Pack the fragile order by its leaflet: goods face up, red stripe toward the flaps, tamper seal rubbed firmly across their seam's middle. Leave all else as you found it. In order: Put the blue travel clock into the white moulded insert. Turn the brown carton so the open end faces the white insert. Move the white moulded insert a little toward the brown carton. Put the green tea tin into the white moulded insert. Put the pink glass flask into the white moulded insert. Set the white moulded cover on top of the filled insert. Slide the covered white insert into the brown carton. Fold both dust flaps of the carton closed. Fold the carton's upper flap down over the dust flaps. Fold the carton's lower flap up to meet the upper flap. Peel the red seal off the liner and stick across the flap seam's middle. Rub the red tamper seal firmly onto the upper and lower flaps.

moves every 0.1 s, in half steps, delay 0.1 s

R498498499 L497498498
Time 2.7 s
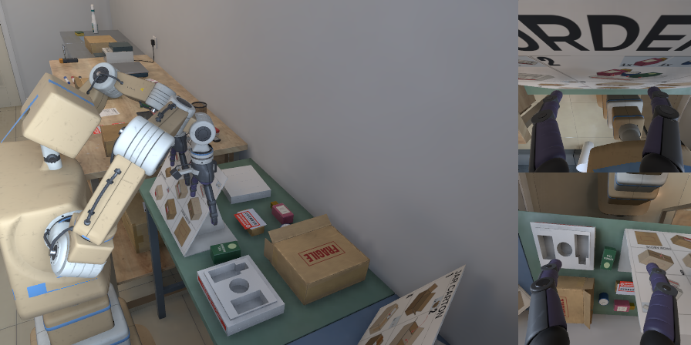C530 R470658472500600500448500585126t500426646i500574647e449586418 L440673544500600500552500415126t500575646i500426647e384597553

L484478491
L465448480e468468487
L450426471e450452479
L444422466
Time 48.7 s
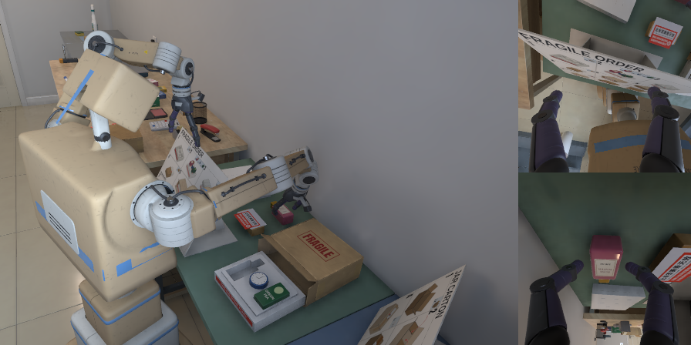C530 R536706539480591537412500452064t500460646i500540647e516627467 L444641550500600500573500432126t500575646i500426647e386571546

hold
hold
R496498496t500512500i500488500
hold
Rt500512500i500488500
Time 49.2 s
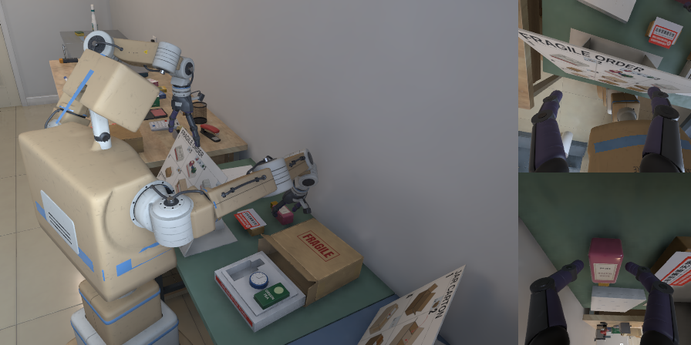C530 R536707539480591537412500452060t500461646i500538647e516628467 L444641550500600500573500432126t500575646i500426647e386571546

Rt500503500i500495499
Rt500514496i500478493
Rt500526490i500462484
Rt500532486i500455477
Ri500456478
Rt500532486i500454477
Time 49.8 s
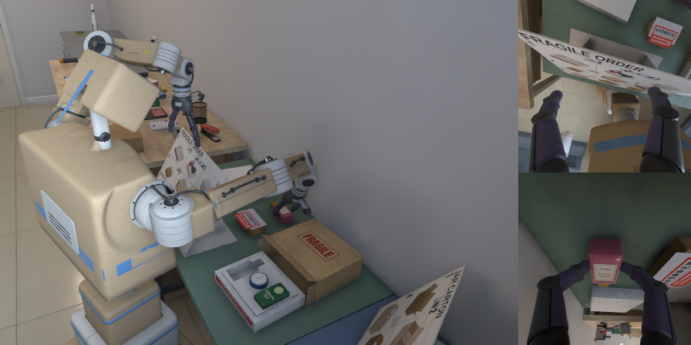C530 R536707539480591537412500452041t500472645i500530646e516628467 L444641550500600500573500432126t500575646i500426647e386571546

Rt500531487
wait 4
R494494494
hold
hold
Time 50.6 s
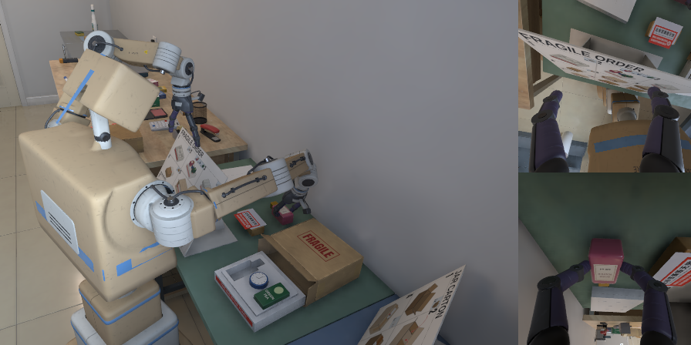C530 R536707539480591537412500452041t500472645i500530646e516628466 L444641550500600500573500432126t500575646i500426647e386571546

R496496496
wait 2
R496486496
R496474496
R496466496
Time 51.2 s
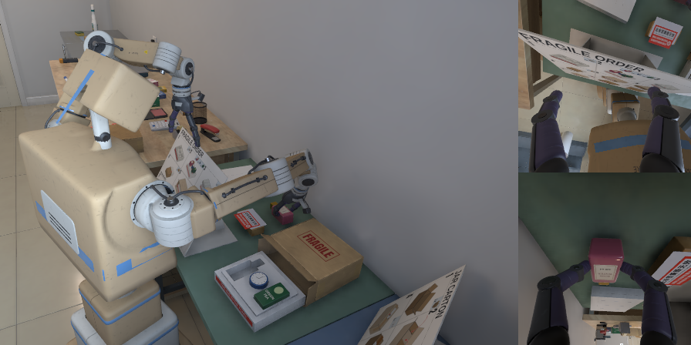C530 R536706538480591537412500452041t500472645i500530646e517628466 L444641550500600500573500432126t500575646i500426647e386571546

R496464496
R497472497
hold
hold
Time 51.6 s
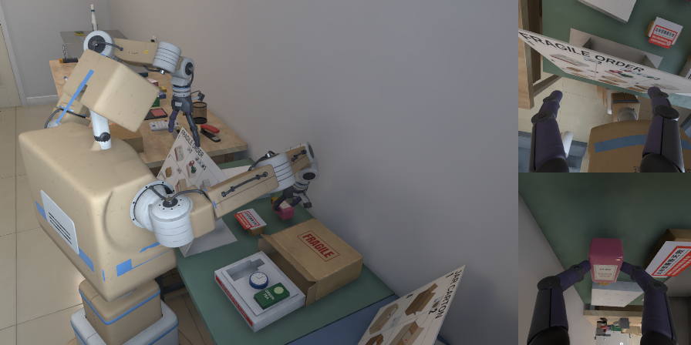C530 R536701538480591537412500452041t500472645i500530646e517624465 L444641550500600500573500432126t500575646i500426647e386571546

hold
hold
R496484496
R496468496
R496446496
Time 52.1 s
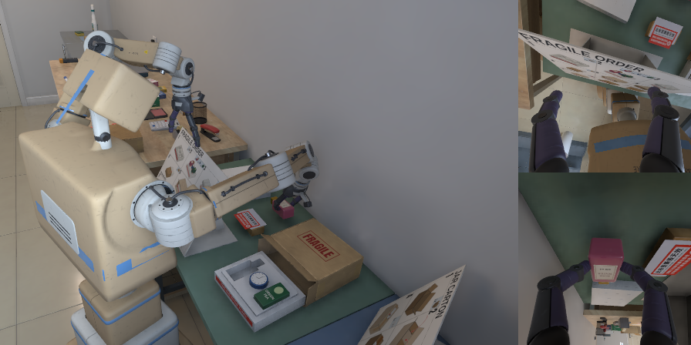C530 R536699538480591537412500452041t500472645i500530646e517623465 L444641550500600500573500432126t500575646i500426647e386571546

R494430497
R496416499
R496406499
R496402496
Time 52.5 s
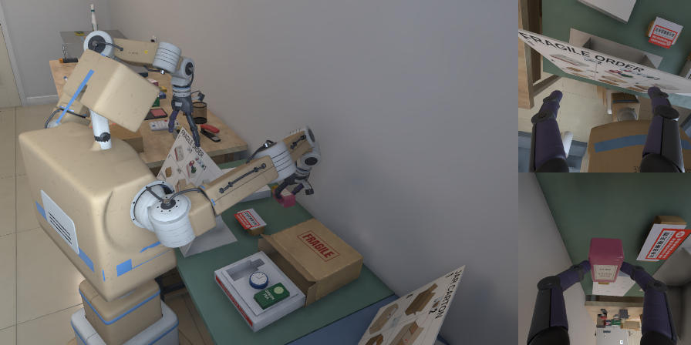C530 R536685539480591537412500452041t500472645i500530646e516616464 L444641550500600500573500432126t500575646i500426647e386571546

R496408496
R496438496
hold
hold
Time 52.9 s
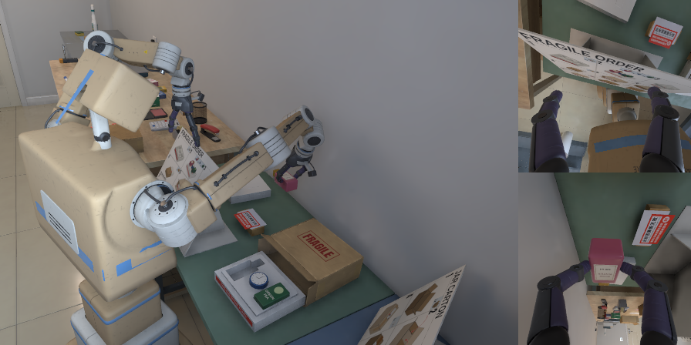C530 R536670538480591537412500452041t500472645i500530646e512607466 L443641550500600500573500432126t500575646i500426647e386571546

hold
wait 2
R494498497
hold
R496498496
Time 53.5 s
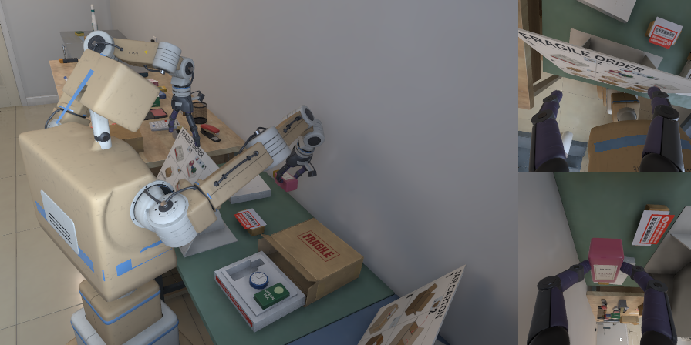C530 R536671539480591537412500452041t500472645i500530646e512607466 L444641550500600500573500432126t500575646i500426647e386571546

hold
hold
hold
B500500494
B500499483
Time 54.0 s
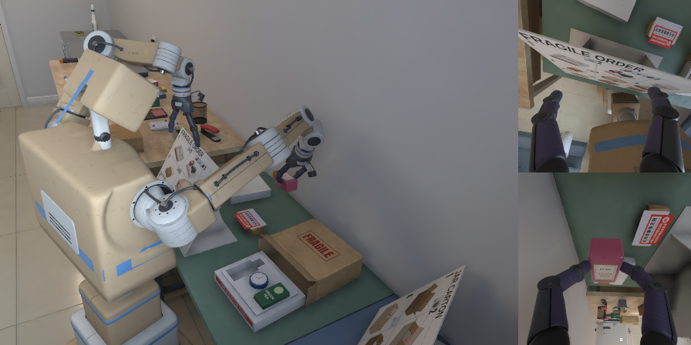C530 R536671538480591537412500452041t500472645i500530646e512607466 L444641550500600500573500432126t500575646i500426647e386571546

B500498470
B500498459
B501497448
B501497438
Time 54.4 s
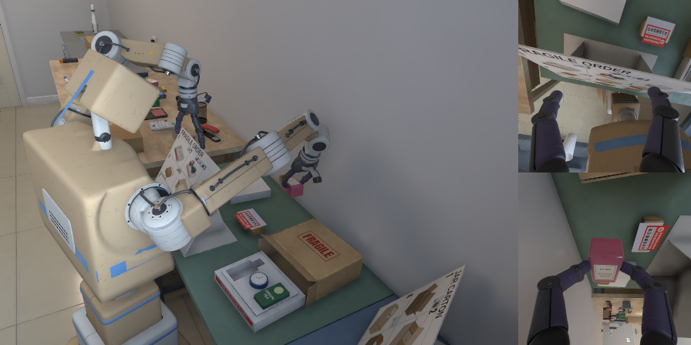C530 R542671528483591538409500459041t500472645i500530646e512607457 L451641547500600500568500426126t500575646i500426647e393571547

B500496429
B500496424
B501495419
B501495417
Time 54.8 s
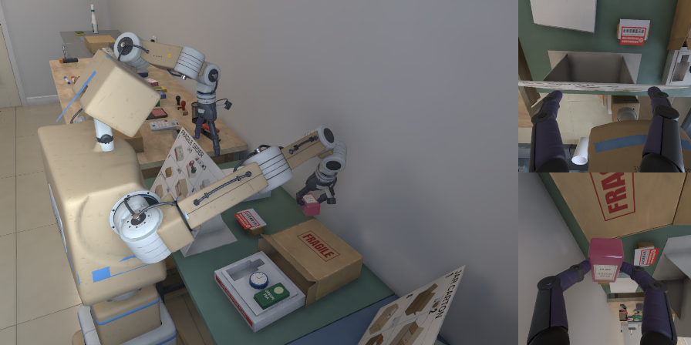C530 R553671500490591541403500477041t500472645i500530646e511607436 L467641536500600500552500415126t500575646i500426647e411571546

B500495418
B500496421
B500496425
B500496430
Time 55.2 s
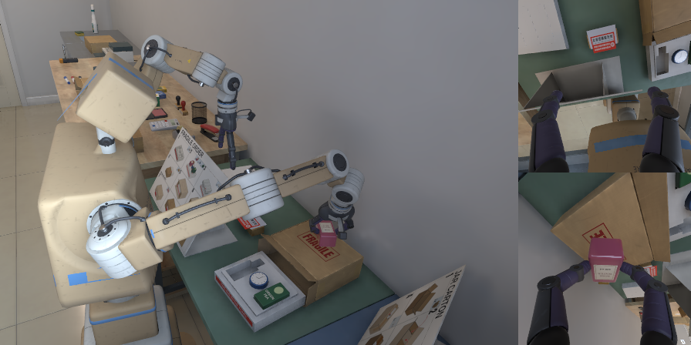C530 R560671463500591542400500500041t500472645i500530646e503607411 L484641518499600500531500405126t500575646i500426647e432571541

B500497439
B501497450
B501498460
B500499472
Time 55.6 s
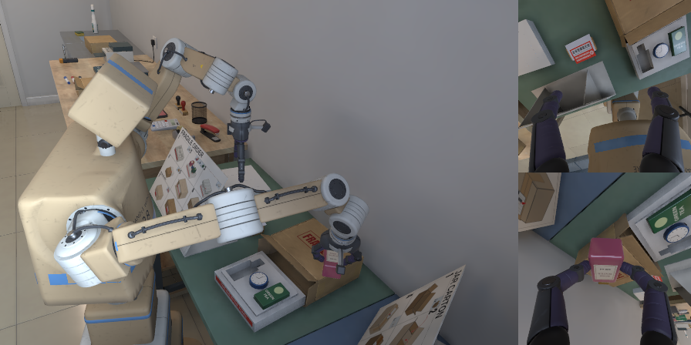C530 R559671435508591542402500518041t500472645i500530646e494607394 L494641502500600500514500401126t500575646i500426647e447571535

B500499485
hold
hold
hold
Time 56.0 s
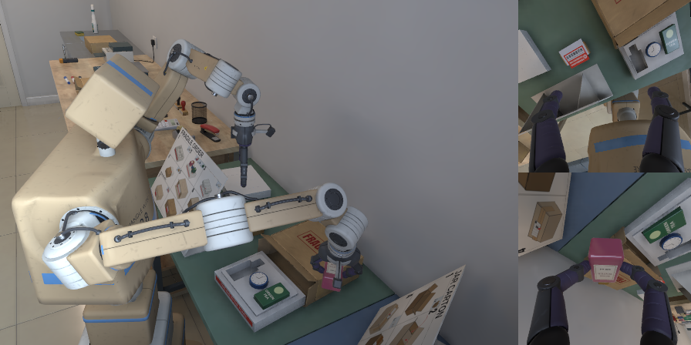C530 R557671426510591541403500523041t500472645i500530646e491607389 L496641497500600500509500400126t500575646i500426647e451571532

hold
hold
E503503
E518520
E541544
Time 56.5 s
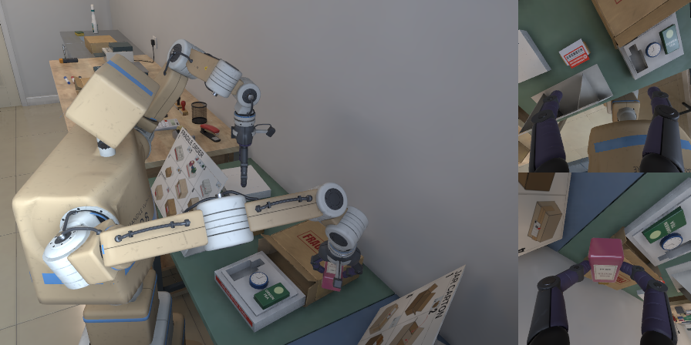C530 R557671427510591541403500523041t500472645i500530646e491607389 L496641497500600500509500400126t500575646i500426647e451571532

E560564
E560563
E542544
hold
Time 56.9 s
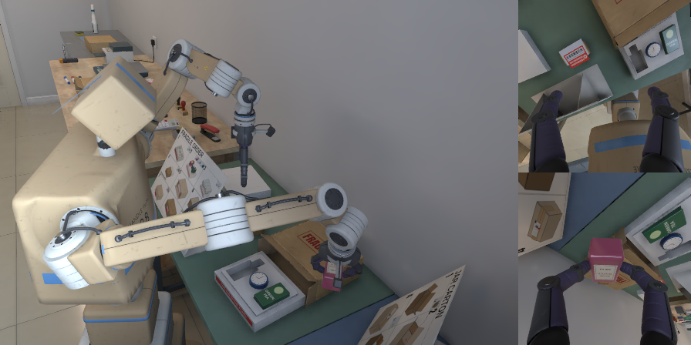C530 R557671427510591541403500523041t500472645i500530646e491607389 L496641497500600500509500400126t500575646i500426647e451571532

hold
hold
hold
hold
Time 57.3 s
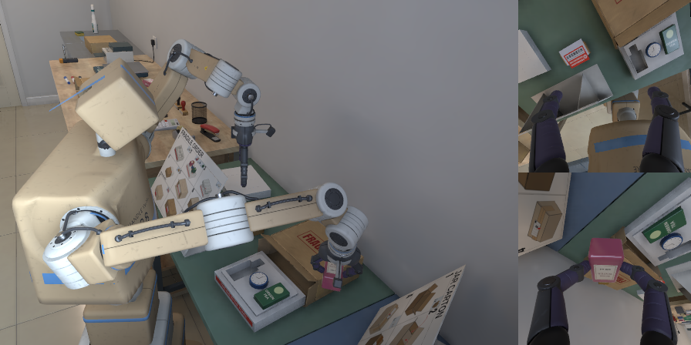C530 R557671427510591541403500523041t500472645i500530646e491607389 L496641497500600500509500400126t500575646i500426647e451571532

hold
R494478500 L495510520498490499500
R487464500500502500500 L495522539498478499500e502506543
R462476506500510500500 L496534562496468499500e501514566
R433500511500518500500 L495540572494462498500
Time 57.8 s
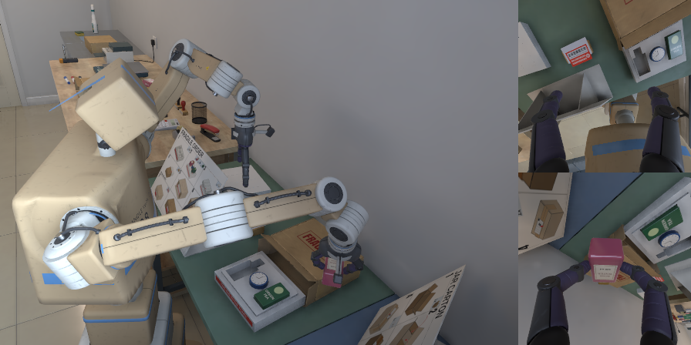C530 R557667427510591541403500524041t500472645i500530646e490605389 L496644502500600499519499402126t500575646i500426647e451572537

R412512510500522500500 L493546578494458500500
R399516510501526498500 L495550585494452500500
R396522515503528499500 L495552589494450500500
R392526520502528501500e486518442 L494554593494448500500
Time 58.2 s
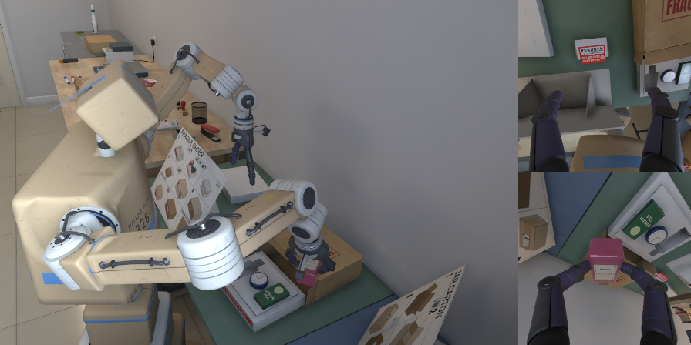C530 R540670429519590538409502540041t500472645i500530646e487606367 L496654518501600495548495412126t500575646i500426647e451578555

R397528529502528501500 L494556593494450500500
R403532537504528501500 L494554593494450500500
R412534548504528501500 L495554591493450502500
R417536558504528499500 L495554591493450502500
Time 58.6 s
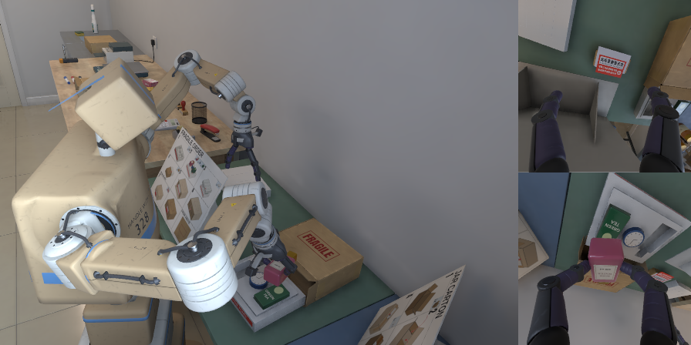C530 R520677435528589535419502559041t500472645i500530646e485609359 L495666537503599490576491436126t500575646i500426647e447587572

R425536565504528499500 L495554589493452502500e472546552
R428538571506528500500 L495552591493450502500e471550549
R429538573506528500500e514482621 L495552589492450504500
R430538571504528499500e502476638 L495552589492450504500
